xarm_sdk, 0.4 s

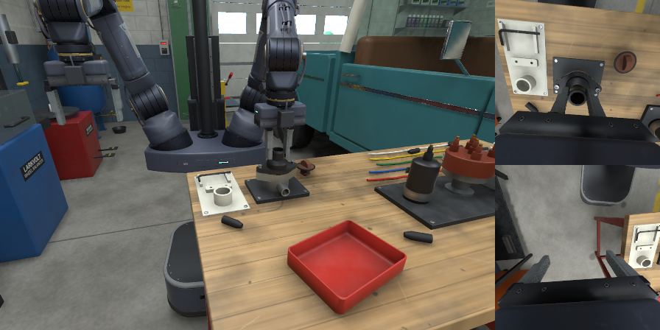R 446 -242 1037, 0 0 -100, -16 99 0, 110. L 485 190 944, 0 0 -100, -16 99 0, 34. Base. Camera 1081 47 1187, -91 10 -41, 11 99 0
right.set_servo_cartesian([445.8, -242.3, 1036.7, -179.9, -0.2, -170.8])
right.set_gripper_position(847)
left.set_servo_cartesian([485.0, 189.6, 944.4, -179.9, -0.2, -170.8])
left.set_gripper_position(264)
base.move(0.0, 0.0, 0.0)

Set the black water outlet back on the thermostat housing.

right.set_servo_cartesian([445.7, -242.4, 1036.7, -179.9, -0.2, -170.8])
left.set_servo_cartesian([484.6, 189.2, 940.8, -179.8, -0.1, -170.9])
left.set_gripper_position(190)
base.move(0.1, 0.0, 0.0)
